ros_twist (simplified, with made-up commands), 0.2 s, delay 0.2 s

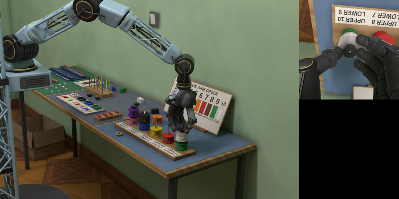R 593 -635 120, 0 -1 -100, -15 99 -1, 26, tips 0 -24 175, 30 21 178, 0 25 179, -30 22 178. Base. Camera -384 -2140 821, 45 84 -31, 88 -47 1

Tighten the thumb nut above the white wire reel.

twist: {linear: {x: -0.002, y: -0.005, z: 0.003}, angular: {x: 0.00, y: 0.00, z: -1.62}}
gripper: {position: 0.007}
thumb: {thumb_x: 0.000, thumb_y: 0.085, thumb_z: -0.040}
index: {index_x: 0.000, index_y: -0.044, index_z: -0.016}
middle: {middle_x: 0.000, middle_y: -0.047, middle_z: -0.017}
ring: {ring_x: 0.000, ring_y: -0.049, ring_z: -0.016}
cmd_vel: {linear: {x: 0.000, y: 0.000}, angular: {z: 0.00}}
